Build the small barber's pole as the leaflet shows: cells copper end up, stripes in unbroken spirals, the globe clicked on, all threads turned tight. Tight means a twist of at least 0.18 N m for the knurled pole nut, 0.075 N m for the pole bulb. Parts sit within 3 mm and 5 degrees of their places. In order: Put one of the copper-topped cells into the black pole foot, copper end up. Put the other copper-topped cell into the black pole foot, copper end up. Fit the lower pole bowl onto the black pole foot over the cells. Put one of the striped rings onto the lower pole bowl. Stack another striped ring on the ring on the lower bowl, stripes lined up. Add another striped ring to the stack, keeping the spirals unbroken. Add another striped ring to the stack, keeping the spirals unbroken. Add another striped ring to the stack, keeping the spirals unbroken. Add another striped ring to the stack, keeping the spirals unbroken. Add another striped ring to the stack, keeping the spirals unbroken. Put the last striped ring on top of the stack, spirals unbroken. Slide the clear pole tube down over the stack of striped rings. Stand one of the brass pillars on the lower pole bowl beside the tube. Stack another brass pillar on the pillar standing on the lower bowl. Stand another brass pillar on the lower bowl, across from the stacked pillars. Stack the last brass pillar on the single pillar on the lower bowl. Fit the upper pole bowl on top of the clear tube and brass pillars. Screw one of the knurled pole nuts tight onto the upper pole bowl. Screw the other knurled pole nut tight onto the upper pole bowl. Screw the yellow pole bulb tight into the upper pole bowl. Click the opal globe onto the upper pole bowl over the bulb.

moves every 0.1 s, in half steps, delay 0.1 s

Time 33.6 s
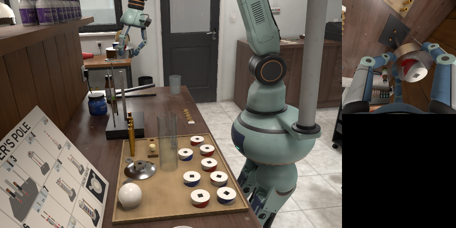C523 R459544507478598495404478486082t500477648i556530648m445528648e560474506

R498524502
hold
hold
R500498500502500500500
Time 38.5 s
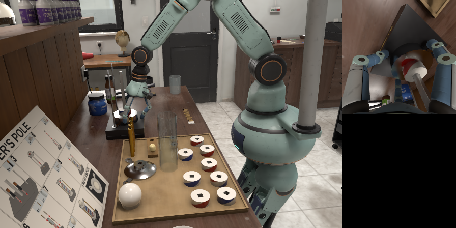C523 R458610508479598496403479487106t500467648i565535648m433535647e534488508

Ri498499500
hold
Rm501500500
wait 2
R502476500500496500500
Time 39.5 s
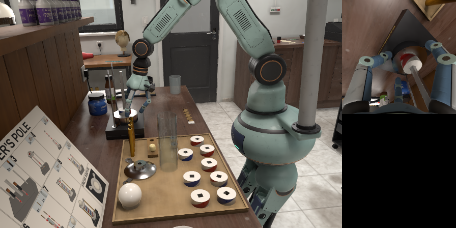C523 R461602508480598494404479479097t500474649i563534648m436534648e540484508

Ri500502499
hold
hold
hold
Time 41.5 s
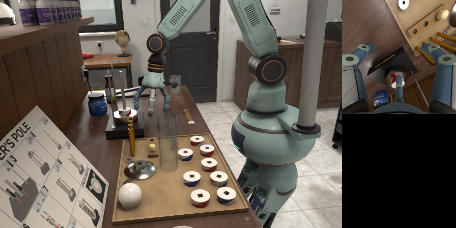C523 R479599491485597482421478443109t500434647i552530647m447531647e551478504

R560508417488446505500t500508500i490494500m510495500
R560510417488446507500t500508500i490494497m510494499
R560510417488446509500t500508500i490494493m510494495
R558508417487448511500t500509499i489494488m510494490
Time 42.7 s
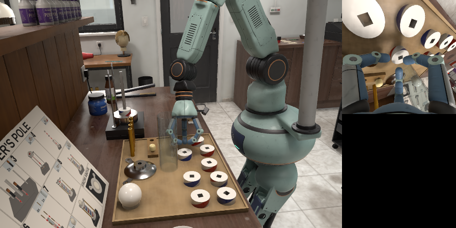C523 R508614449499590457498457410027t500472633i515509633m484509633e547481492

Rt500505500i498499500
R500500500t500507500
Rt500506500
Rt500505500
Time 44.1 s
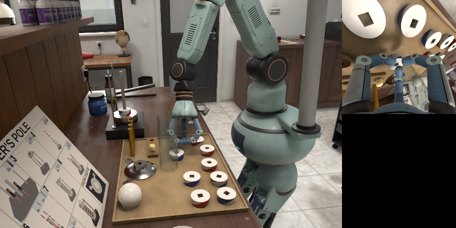C523 R508614450498590457498457410014t500484633i513508632m487508632e547481492

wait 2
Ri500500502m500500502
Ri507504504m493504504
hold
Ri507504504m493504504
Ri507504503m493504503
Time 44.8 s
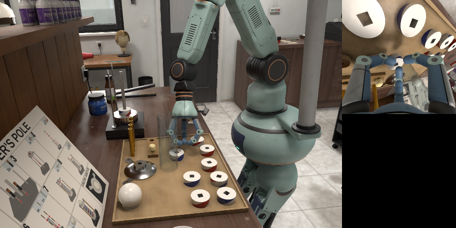C523 R508614449498590457498457410021t500484633i518510635m482510636e547481492

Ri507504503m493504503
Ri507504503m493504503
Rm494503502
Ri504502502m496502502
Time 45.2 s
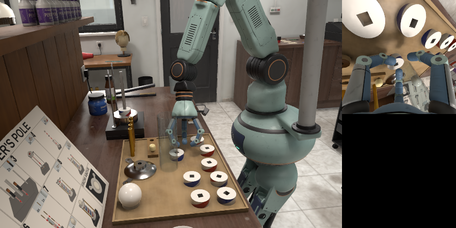C523 R508614449498590457498457410034t500484633i526515639m474515640e547481492

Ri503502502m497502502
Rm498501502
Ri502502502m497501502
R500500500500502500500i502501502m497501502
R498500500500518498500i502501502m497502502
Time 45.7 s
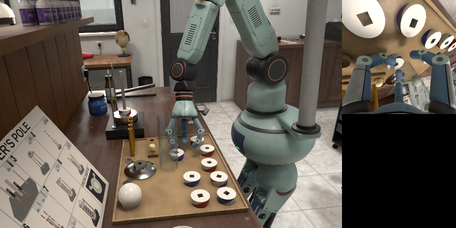C523 R508614449498590457498457410042t500484633i531518643m469518643e547481492

R496500498500536498500i503501502
R494500498500542500500i503502502m497502502
R492498500500540500500i503502501
R482498501500526500500i503502501m497502501
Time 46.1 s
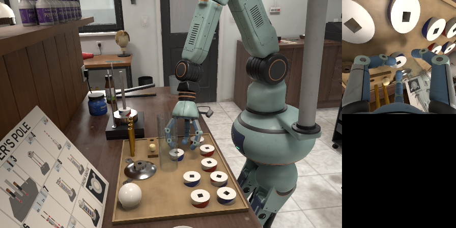C523 R507614449488590459475457413047t500485633i534520645m465520645e549480492

R474500501498510500500i503502501m498501501
R480500501i502501501
R492498500500500500500
hold
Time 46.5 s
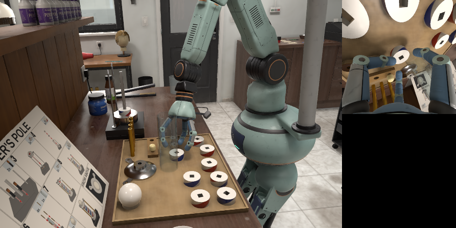C523 R503614449485590459468456416051t500485633i537522646m463521646e549480492

hold
R500516500
R498532500
R498536500500502500500
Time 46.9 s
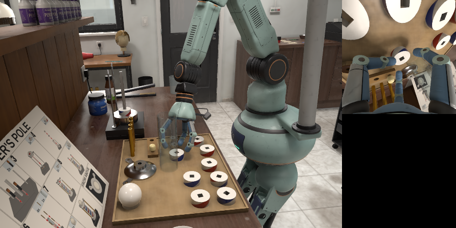C523 R503616449485590459468457416052t500484633i537522646m463521647e548481491

R498530500
R500520500
hold
hold
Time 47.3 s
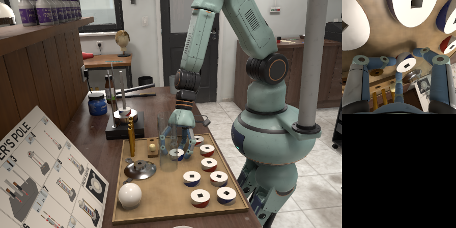C523 R502622449485590459467457416052t500484633i537522646m463521647e542484489

hold
Ri496498501m504498501
hold
Ri496498501m505497501
Ri495497500m505497500
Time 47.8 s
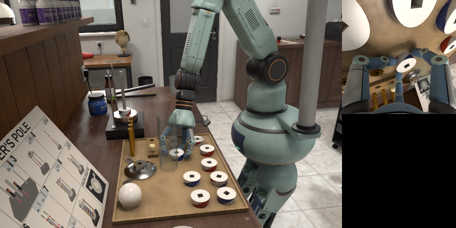C523 R502622449485590459467457416048t500484633i535520647m465520647e542484489

Ri495497500m506497500
Ri495497500m506497500
Ri495497500m506497499
Ri494497500m506497499
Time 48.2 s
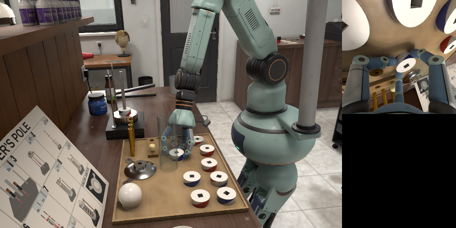C523 R502622449485590459467457416042t500484633i532518648m469517648e542484489

hold
hold
R502482500
R500462502502500500500
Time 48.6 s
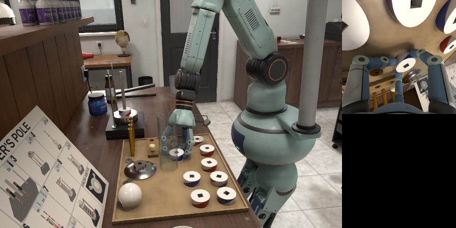C523 R503621449485590459467457416041t500484633i531517648m469516648e542484489

R495438510502504500500
R485422521500508500500
R468420540500512500500
R453428557502514498500
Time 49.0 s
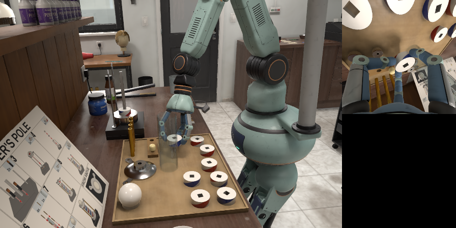C523 R500607453483590460464457417040t500484633i531516648m470516648e553478494

R447432565502514498500
R447436565502516498500
R447436567502518500500
R447436565502518500500
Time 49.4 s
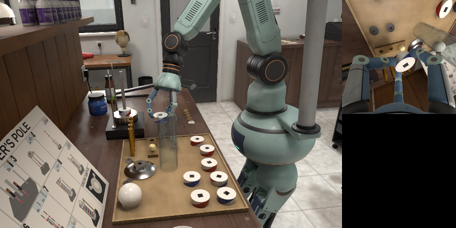C523 R488592467479591463454458422040t500484633i531516648m470516648e562473501

R447434563502516500500
R445434565502516500500
R447436565500518500500
R445434565500518500500
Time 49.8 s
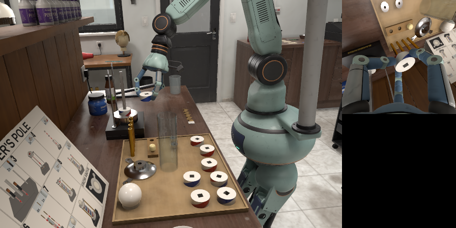C523 R476577481475591467444458428040t500484633i531516648m470516648e565472504

R445434565500518500500
R447436563500516502500
R447436563500516502500
R447436565500516500500
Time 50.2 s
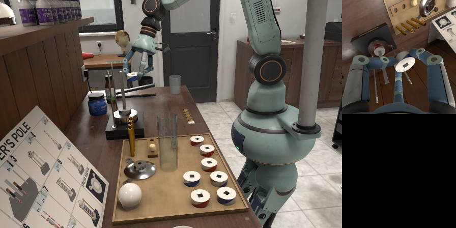C523 R464563496470591470436458436040t500484633i531516648m470516648e564473507

R447446563500514500500
R451460559500512502500
R466494540500508502500
R487526517500504502500
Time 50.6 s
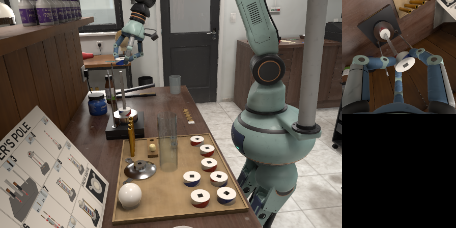C523 R453552509467590473430457443040t500484633i531516648m470516648e558475510

R496524502
hold
hold
R502500500500502500500
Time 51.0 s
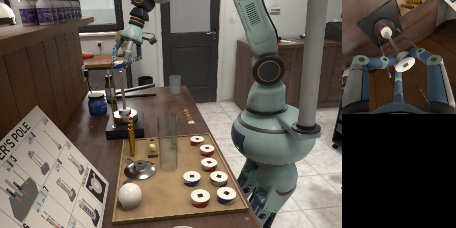C523 R452556510466590473429457444040t500484633i531516648m470516648e556476511

hold
R500500500
R498502500
R496508500498498500500
R496516498
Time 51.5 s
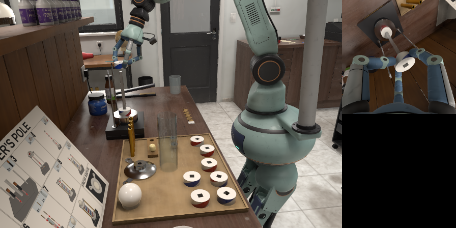C523 R452556510466590473429457444040t500484633i531516648m470516648e556475511

R496518500498498498500
R496514498
R498512500498500500500
R500512500
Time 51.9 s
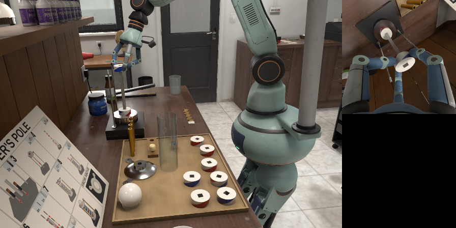C523 R451560510467590471429457444040t500484633i531516648m470516648e554476511

R502512500
R500514500
R500524500
R500536500
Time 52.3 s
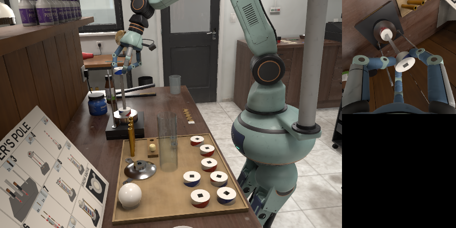C523 R451563510467590471429456444040t500484633i531516648m470516648e553477512

R500552500
R498562500
R500570500
R500570500
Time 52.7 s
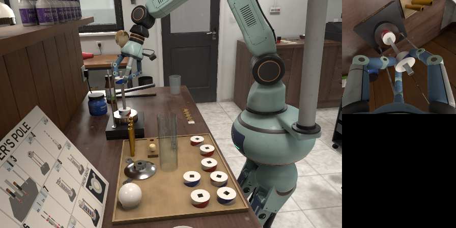C523 R451574509467590471429456444040t500484633i531516648m470515648e549479512

R500568500
R500570500
R500568500
R500562500
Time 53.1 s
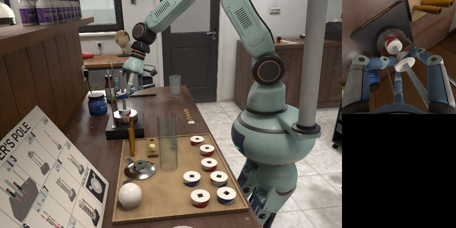C523 R452589509467590471429456444040t500484633i532516648m470515648e542483513

R500548500
R500530500
R500514500
R500504500
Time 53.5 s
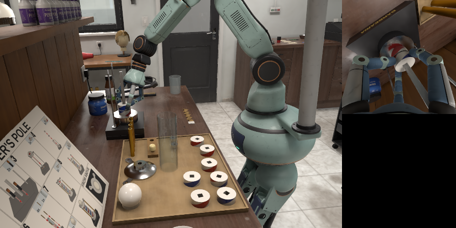C523 R452600509467590471429456444040t500484633i532516648m470515648e537486514

hold
hold
Ri506504500m494504500
Ri507504500
Ri507504500m493504500
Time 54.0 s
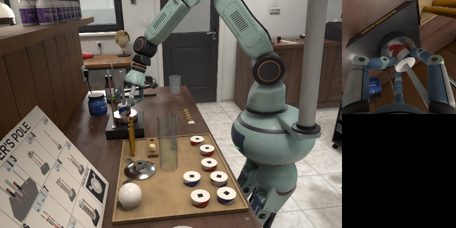C523 R452600509467590471429456444044t500484633i534517649m468517648e537486514

Rm495503500
Ri501502499m498502499
Ri499501499
hold
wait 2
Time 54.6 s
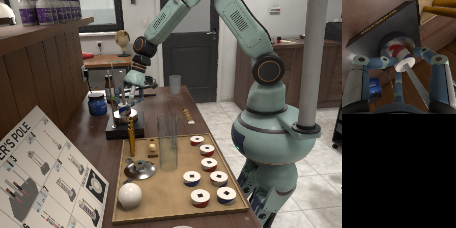C523 R452600509467590471429456444051t500484633i538521648m463521647e537486514

R502474502502494500500
R506448506506488500500
R527440523510476497500
R548444536514462497500i500500499m500501500
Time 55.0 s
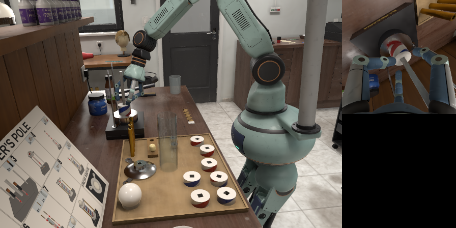C523 R453593511469591472433458438051t500485632i537521648m463521647e540484514

R569464524516454497500
R584488498516450495500
R582504464514448493500i500501500
R575514440514444491500
